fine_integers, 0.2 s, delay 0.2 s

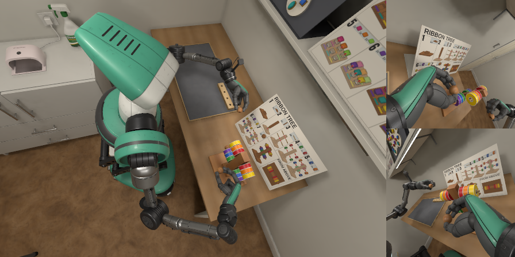R 361 -310 1042, -28 88 -37, 96 29 -3, 18, tips 15 30 124, 24 64 125, 6 63 125, -10 43 56, -22 42 51. L 505 -31 1073, -25 -93 -25, -92 16 35, 19, tips 15 -29 125, 24 -64 126, 6 -63 125, -10 -42 56, -22 -41 51. Base. Camera 127 -433 1783, 18 40 -90, 98 -15 13
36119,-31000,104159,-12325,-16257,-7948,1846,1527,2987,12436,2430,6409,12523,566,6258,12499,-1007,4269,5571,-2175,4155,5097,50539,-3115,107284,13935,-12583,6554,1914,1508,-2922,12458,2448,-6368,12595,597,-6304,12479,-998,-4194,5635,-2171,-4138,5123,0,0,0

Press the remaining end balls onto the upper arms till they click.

39422,-38290,103759,-12062,-13834,-8783,393,1600,4146,12116,2265,5938,12361,593,5650,12277,-1062,4227,5607,-2111,4090,5161,48186,-7253,105175,14587,-9308,6992,435,1671,-4041,12161,2317,-5565,12405,571,-6056,12382,-1043,-4143,5685,-2123,-4096,5157,-1,0,0
